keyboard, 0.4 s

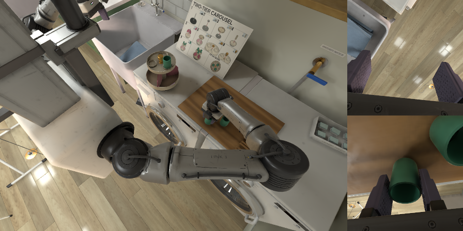R 172 712 366, 0 100 0, 70 0 -72, 41. L -369 451 750, 20 98 -7, -35 0 -94, 94. Base. Camera 770, -2 88 47, 100 2 0

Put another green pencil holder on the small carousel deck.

R> r43 x4
